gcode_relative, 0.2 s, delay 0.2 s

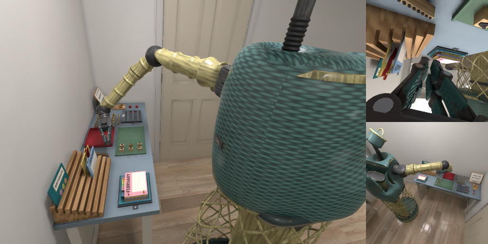R 626 -528 922, -16 89 -44, -99 -12 11, 8. Base. Camera 441 429 1596, -23 -84 -50, -97 21 8

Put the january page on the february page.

G91 G1 X21.4 Y4.7 Z-0.6 A1.1 B0.3 C-2.1 S9.0
